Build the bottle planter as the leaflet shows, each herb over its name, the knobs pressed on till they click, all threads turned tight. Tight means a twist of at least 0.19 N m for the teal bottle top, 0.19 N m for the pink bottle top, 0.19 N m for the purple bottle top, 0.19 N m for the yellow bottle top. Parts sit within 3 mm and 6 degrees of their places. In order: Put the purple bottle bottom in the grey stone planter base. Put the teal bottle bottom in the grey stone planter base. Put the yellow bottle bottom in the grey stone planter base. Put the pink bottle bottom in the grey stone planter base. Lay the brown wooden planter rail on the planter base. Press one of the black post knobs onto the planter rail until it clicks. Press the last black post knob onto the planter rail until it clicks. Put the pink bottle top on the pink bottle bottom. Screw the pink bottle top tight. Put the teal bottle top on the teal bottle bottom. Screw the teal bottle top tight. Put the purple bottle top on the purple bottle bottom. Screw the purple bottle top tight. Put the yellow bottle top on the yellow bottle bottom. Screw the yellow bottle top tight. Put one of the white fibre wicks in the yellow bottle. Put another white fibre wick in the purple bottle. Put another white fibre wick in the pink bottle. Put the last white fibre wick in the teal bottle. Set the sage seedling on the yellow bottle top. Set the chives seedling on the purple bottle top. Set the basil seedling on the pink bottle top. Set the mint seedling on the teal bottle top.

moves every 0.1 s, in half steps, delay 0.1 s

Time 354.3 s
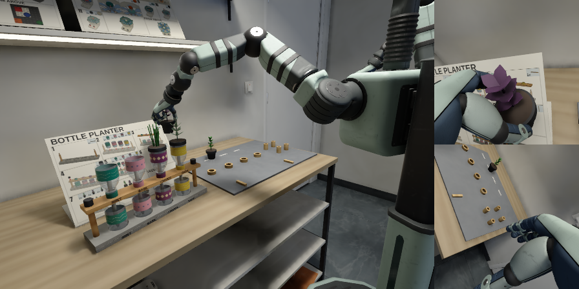C516 R664521516500600500409500541081t513490603i518589604m503590605r489590602e669447453 L448536468506589546599499489052t513491604i520426605m505426605r492464547e534472446

L456468409499488502500
L459470404499488502500
L463474402500490500500e467506441
L468478398500490500500e469508440
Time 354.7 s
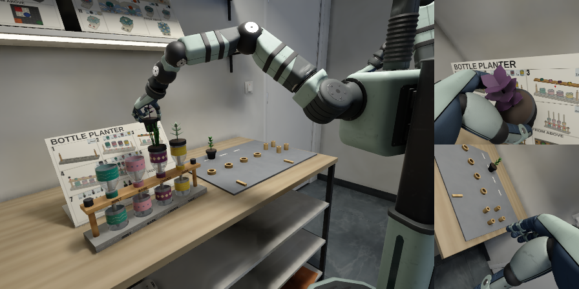C516 R664521516500600500409500541081t513490603i518589604m503590605r489590602e669447454 L437529448502589546600499498052t513491604i520426605m505426605r492464547e527470434

L473482397500490500500e474504439
L485486395502490501500e481502439
L493492393502490501500
L506502400500490500500
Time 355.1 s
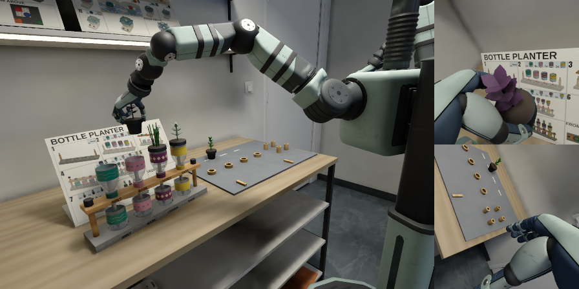C516 R663521516500600500409500541081t513490603i518589604m503590605r489590602e669447454 L432526426498589546600499505052t513491604i520426605m505426605r492464547e521471420

L515514411499490502500
L521526434499492502500
L520534456500494500500
L517542475500494500500
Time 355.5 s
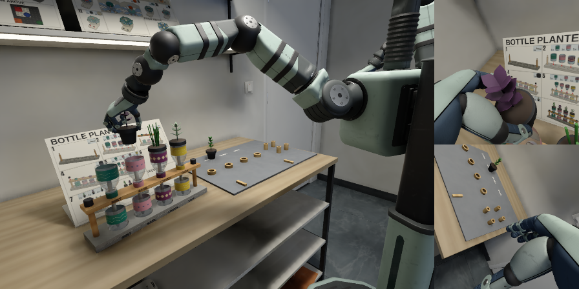C516 R664521515500600500409500542081t513490603i518589604m503590605r489590602e669447454 L434531409495589546599500511052t513491604i520426605m505426605r492464547e520471412

L513542487
L509526494500498500500
L505508496
hold
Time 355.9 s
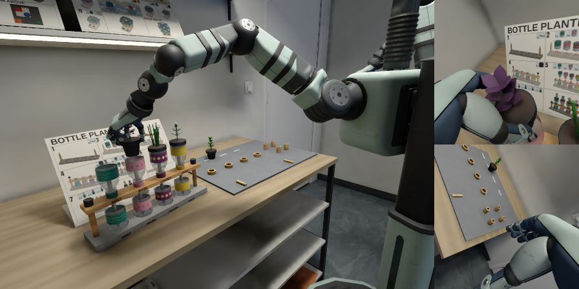C516 R663521516500600500409500541081t513490603i518589604m503590605r489590602e669447454 L436538406494589546599500514052t513491604i520426605m505426605r492464547e519473413

hold
hold
L503502499498500499500
L503506499
L504508501
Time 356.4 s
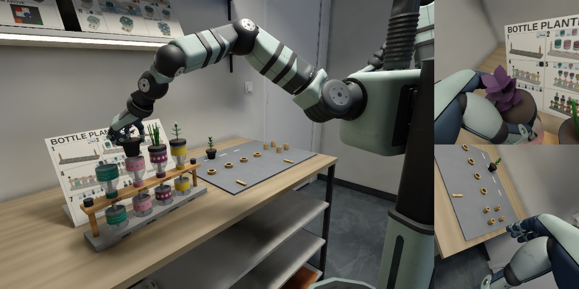C516 R664521516500600500409500542081t513490603i518589604m503590605r489590602e669447454 L436539406494589545599499514052t513491604i520426605m505426605r492464547e519473414

L504508501
L503508499
L502510497
L504510498
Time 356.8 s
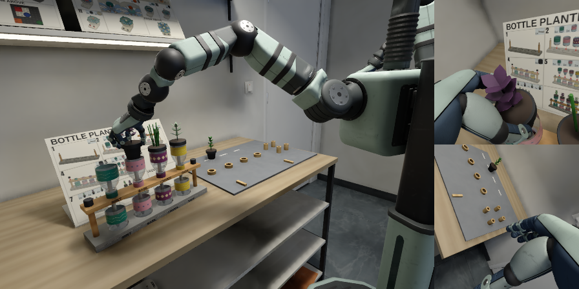C516 R664521516500600500409500541081t513490603i518589604m503590605r489590602e669447454 L436541407494589545599499514052t513491604i520426605m505426605r492464547e518474414

L503508499
L503508499
L503508499
L504508498
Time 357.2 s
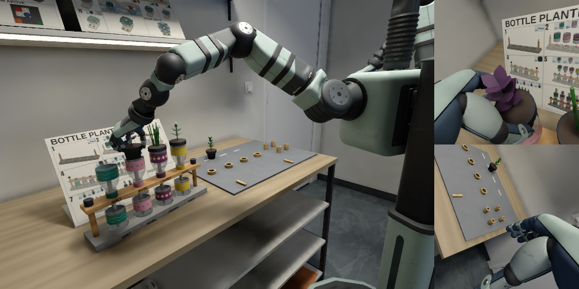C516 R664521516500600500409500541081t513490603i518589604m503590605r489590602e669447454 L436543407494589545599499514052t513491604i520426605m505426605r492464547e518475414

L502508497
L501510498
L503508499
L504508498
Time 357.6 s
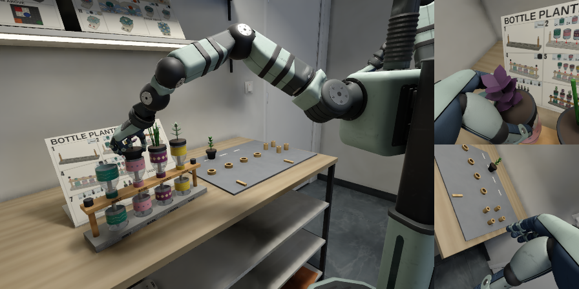C516 R664521516500600500409500541081t513490603i518589604m503590605r489590602e669447454 L436546407494589545599499514052t513491604i520426605m505426605r492464547e517476414

L504508498
L503508499
L503508499
L503508499
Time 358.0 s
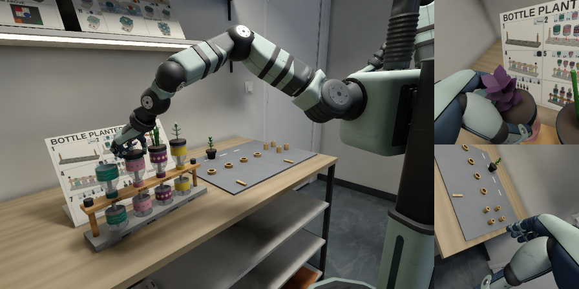C516 R664521516500600500409500541081t513490603i518589604m503590605r489590602e669447454 L436548407494589545599499514052t513491604i520426605m505426605r492464547e516477414

hold
L503498499
hold
L501498498
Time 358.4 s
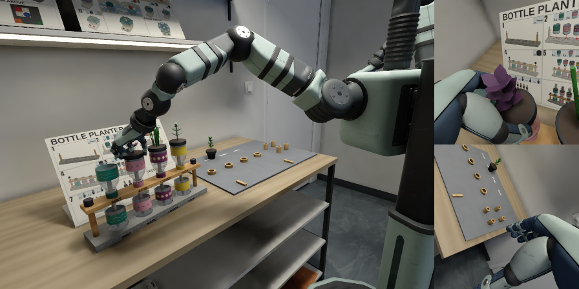C516 R664521516500600500409500542081t513490603i518589604m503590605r489590602e669447454 L436549407494589545599499514052t513491604i520426605m505426605r492464547e516477414

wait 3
L504498498t501491499i499504500m500505500
Lt500497500i500501500m500502500
L503496499t500501500i500499500m500499500
hold
L503496499500498500500t500501500i500499500m500499500
Li500499500m500499500
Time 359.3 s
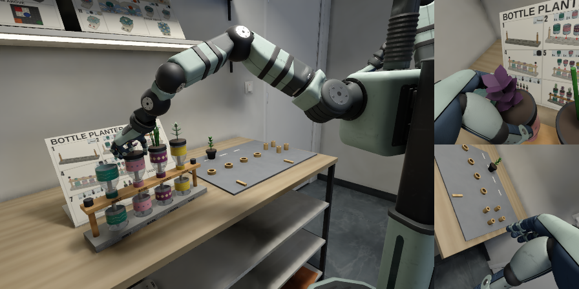C516 R664521516500600500409500541081t513490603i518589604m503590605r489590602e669447454 L436548407495589545599499514055t513493604i520425605m505425605r492464547e516477414

L503496499500500500500t500503500i500497500m500497500
Lt500508500i500494500m500494500r500501502
L502498497t500509500i500493500m500493500r500502505
Li500496500m500496500r500502505
